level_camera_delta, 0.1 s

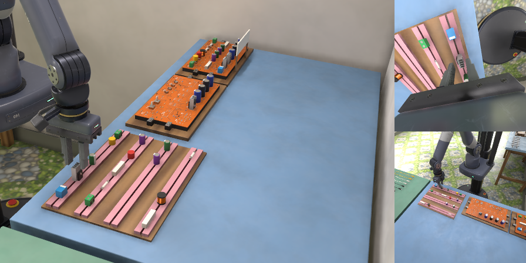R -234 638 895, 0 100 0, -94 -1 34, 28. Base. Camera 696, 3 52 85, 100 -6 0

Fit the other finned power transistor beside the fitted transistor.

R500519500500501500500
